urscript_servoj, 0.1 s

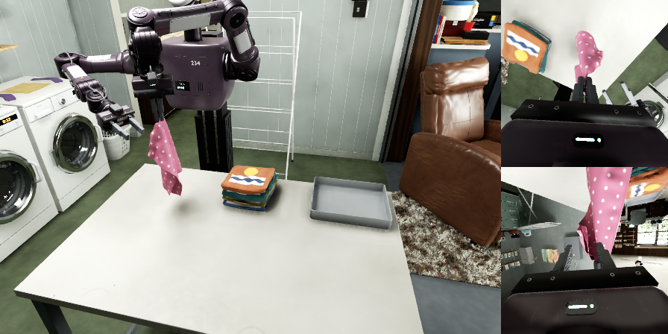R joints 93 70 -101 123 -12 8 84, 515 -55 1084, 44 85 -31, -89 46 0, 46. L joints 139 2 -130 71 -77 60 171, 530 53 1153, -5 -2 -100, 41 -91 0, 4. Torso joints 705. Base. Camera 1370 522 1513, -84 -19 -51, -21 98 -1
servoj([1.6306, 1.2232, -1.7576, 2.1470, -0.2016, 0.1469, 1.4597]) # right
rq_move(148) # right
servoj([2.4258, 0.0414, -2.2603, 1.2400, -1.3503, 1.0460, 2.9869]) # left
rq_move(246) # left
set_torso([0.705])
set_base([0.000, 0.000, 0.0000])

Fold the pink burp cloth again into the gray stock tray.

servoj([1.6211, 1.2180, -1.7588, 2.1435, -0.1863, 0.1443, 1.4541]) # right
rq_move(155) # right
set_base([0.000, 0.000, -0.0003])
